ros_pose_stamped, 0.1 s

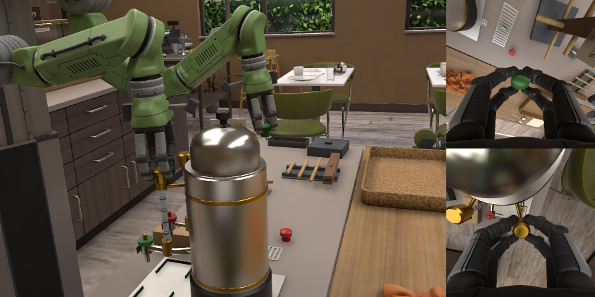R 535 45 1040, 3 4 -100, 61 -79 -2, 7, tips 18 -11 147, 18 13 147, -18 14 147, -18 -11 148. L 500 409 1041, 9 11 -99, -77 64 0, 6, tips 19 10 145, 18 -12 145, -18 -11 146, -18 9 146. Base. Camera 1197 -458 1331, -67 68 -29, 73 69 -5
right_pose: {position: {x: 0.5348, y: 0.0451, z: 1.0396}, orientation: {x: -0.946, y: -0.324, z: -0.021, w: 0.016}}
right_gripper: {position: 0.0075}
right_thumb: {thumb_x: 0.0183, thumb_y: -0.0106, thumb_z: 0.1473}
right_index: {index_x: 0.0184, index_y: 0.0129, index_z: 0.1475}
right_middle: {middle_x: -0.0184, middle_y: 0.0145, middle_z: 0.1473}
right_ring: {ring_x: -0.0184, ring_y: -0.0115, ring_z: 0.1476}
left_pose: {position: {x: 0.5001, y: 0.4090, z: 1.0405}, orientation: {x: -0.423, y: 0.903, z: 0.030, w: 0.066}}
left_gripper: {position: 0.0056}
left_thumb: {thumb_x: 0.0186, thumb_y: 0.0099, thumb_z: 0.1453}
left_index: {index_x: 0.0184, index_y: -0.0117, index_z: 0.1452}
left_middle: {middle_x: -0.0184, middle_y: -0.0107, middle_z: 0.1456}
left_ring: {ring_x: -0.0184, ring_y: 0.0088, ring_z: 0.1459}
base: {forward: 0.0000, left: 0.0000, turn_left: 0.000}

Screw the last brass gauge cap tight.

right_pose: {position: {x: 0.5349, y: 0.0453, z: 1.0389}, orientation: {x: -0.961, y: -0.274, z: -0.017, w: 0.016}}
right_gripper: {position: 0.0000}
right_thumb: {thumb_x: 0.0183, thumb_y: -0.0056, thumb_z: 0.1443}
right_index: {index_x: 0.0184, index_y: 0.0019, index_z: 0.1425}
right_middle: {middle_x: -0.0184, middle_y: 0.0015, middle_z: 0.1423}
right_ring: {ring_x: -0.0184, ring_y: -0.0015, ring_z: 0.1426}
left_gripper: {position: 0.0000}
left_thumb: {thumb_x: 0.0167, thumb_y: 0.0018, thumb_z: 0.1412}
left_index: {index_x: 0.0204, index_y: 0.0013, index_z: 0.1392}
left_middle: {middle_x: -0.0164, middle_y: 0.0013, middle_z: 0.1405}
left_ring: {ring_x: -0.0164, ring_y: -0.0043, ring_z: 0.1406}
base: {forward: 0.0000, left: 0.0001, turn_left: 0.000}
